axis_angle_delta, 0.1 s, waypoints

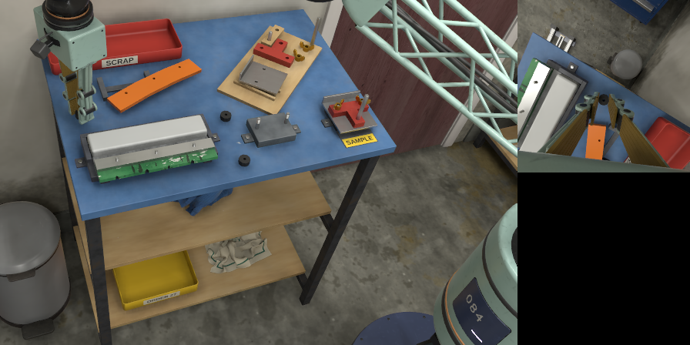R 794 -678 929, -1 1 -100, 39 -92 -1, 24. Camera 911 261 1869, -35 -54 -76, -91 37 15

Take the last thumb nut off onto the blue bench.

position: 0.0 0.1 -2.0; rotation: -0.09 -0.09 -0.99 4.0; gripper: 1.8
